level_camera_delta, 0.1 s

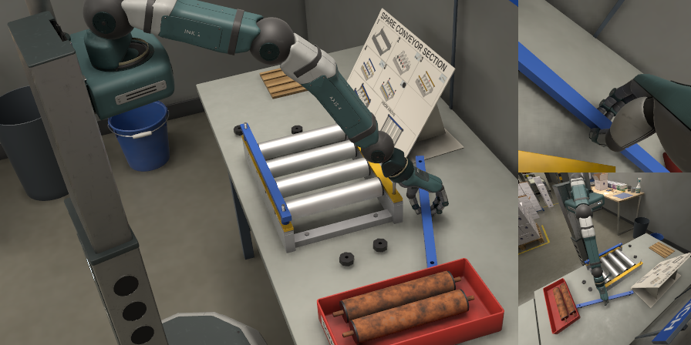R 270 1186 1348, 0 100 0, 99 0 -10, 18, tips 15 31 124, 23 64 125, 7 64 125. Base. Camera 1220, -7 60 79, 99 12 0

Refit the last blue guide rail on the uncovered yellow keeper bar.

R500487500500500500485t501513496i499492498m500492498 B500500500
